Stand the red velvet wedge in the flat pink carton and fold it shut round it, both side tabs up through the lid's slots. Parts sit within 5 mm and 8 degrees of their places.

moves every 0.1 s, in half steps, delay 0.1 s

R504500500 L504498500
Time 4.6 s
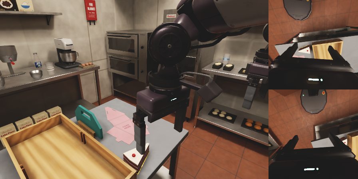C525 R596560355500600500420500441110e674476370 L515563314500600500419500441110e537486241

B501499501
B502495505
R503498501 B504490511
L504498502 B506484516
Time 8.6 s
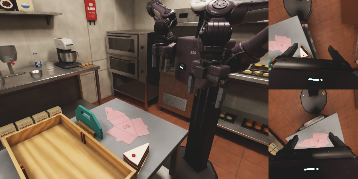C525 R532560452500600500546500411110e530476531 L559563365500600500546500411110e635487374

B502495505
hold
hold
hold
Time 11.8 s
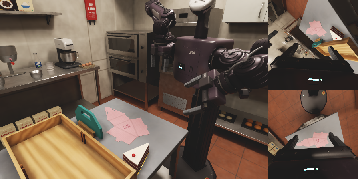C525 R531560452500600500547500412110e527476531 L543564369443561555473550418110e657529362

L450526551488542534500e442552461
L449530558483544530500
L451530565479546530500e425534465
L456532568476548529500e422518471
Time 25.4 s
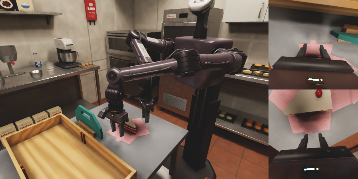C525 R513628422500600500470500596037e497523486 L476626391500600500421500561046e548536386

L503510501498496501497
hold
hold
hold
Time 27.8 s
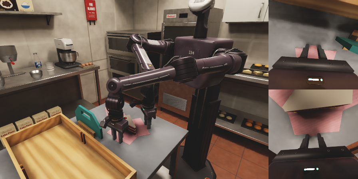C525 R515635418500600500470500595029e498528481 L476635390500600500418500557029e547541387

R498500504500500500496
R497496502 L503494505
R497488502 L506486506500500500496
R494474499e504482500 L507474507
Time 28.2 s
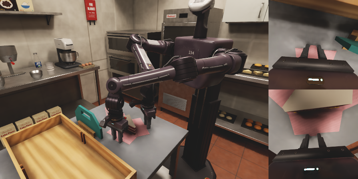C525 R514634419501600500470500595029e498528482 L475634390500600500418500557029e547541387

R493468497 L510468508
R496476498 L510478508
R497490499
L505498504500500500497
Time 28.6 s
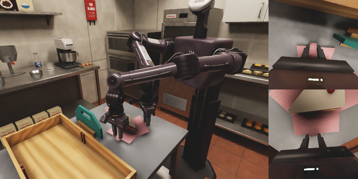C525 R514630418500600500470500595029e499524482 L476629391500600500418500557025e548538386

hold
L503498501
hold
R501498502500500500508 L504498502500500500516
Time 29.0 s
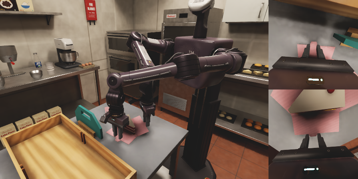C525 R513630418500600500470500595029e499524482 L476629391500600500418500557022e548538385

R504506502 L499500498
R507514503 L495502492
R508518505
R508518505500500500510 L502500499
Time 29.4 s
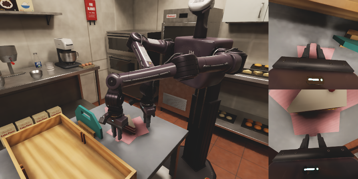C525 R514632418500600500470500595029e499525482 L475630390500600500418500557029e547539386

R508512505500500500508
R504504502
hold
R499498503
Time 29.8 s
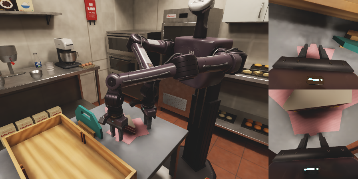C525 R515634419500600500470500595039e499527481 L475630390500600500418500557038e547539387

R499486503 L505498504
R501472502 L506498506
R501476502 L506498506
hold
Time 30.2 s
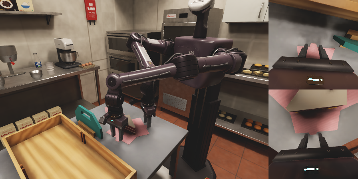C525 R514631419500600500470500595037e499525482 L475630390500600500418500557038e547539386

R501496502
hold
hold
hold
hold
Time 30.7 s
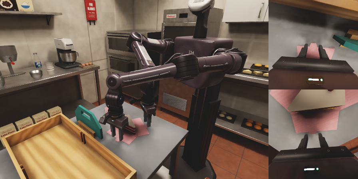C525 R514630419500600500470500595037e499525482 L476630390500600500418500557038e547539386

L505498504
R502498503
hold
hold
R503512501 L498510497
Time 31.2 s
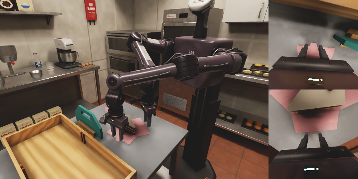C525 R514630419500600500470500595037e499525482 L476630391500600500418500557038e547539386

R503522501 L496520493
R503520501 L498520497
R500512500498502501496 L503512501500500500496
R498504501 L506504506
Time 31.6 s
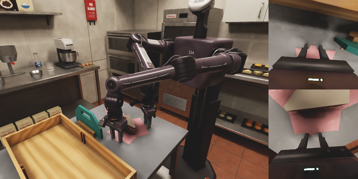C525 R515633419500600500470500595037e499527481 L475634389500600500418500557038e546541388

R498500501500500500500
L507498503
hold
R501498502500500500496 L504498502500500500496
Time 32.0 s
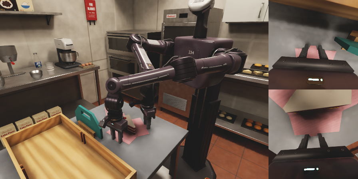C525 R514634418500600500471500596033e498527481 L475634390500600500418500557034e546541388

hold
R501498502500500500496 L504498502500500500496
hold
L504498502500500500496
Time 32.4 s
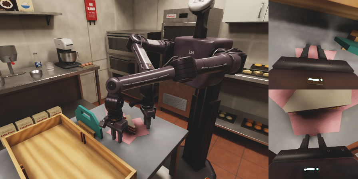C525 R514634418500600500471500596029e499527481 L475634390500600500418500557029e546541388

hold
L504500502500500500496
L504498502
R498492501500500500506 L505492504
R498484501 L506484506
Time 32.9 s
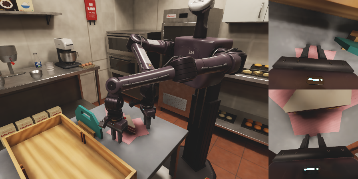C525 R514634418500600500471500596029e498527481 L475634390500600500418500557028e546541388

R494474499 L509474506
R492470498 L511470510
R494478499 L510480508
hold
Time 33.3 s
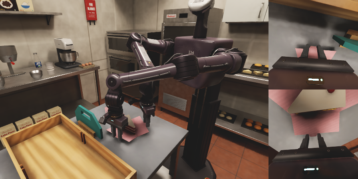C525 R513630418501600501471500596029e498525482 L475629391499600500418499557028e547538386

L505498504499500498506
L505500504
hold
hold
